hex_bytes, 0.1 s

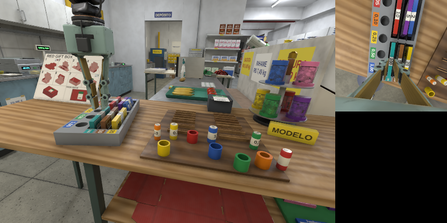R -241 166 523, 0 100 0, 100 0 2, 19. Camera 275, 1 34 94, 100 -4 0

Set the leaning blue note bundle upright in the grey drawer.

80E8037CE80881C82BE3B
